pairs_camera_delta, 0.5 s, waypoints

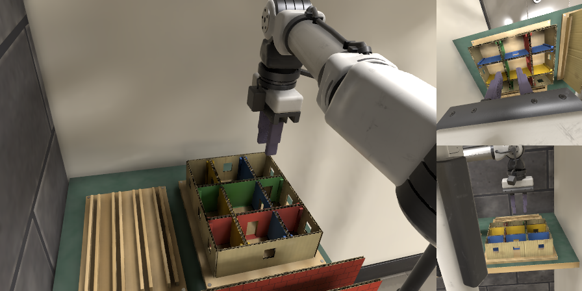R 93 -5 625, -5 83 55, 26 55 -79, 30. Base. Camera 521, 6 -83 -55

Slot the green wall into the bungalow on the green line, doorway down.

done
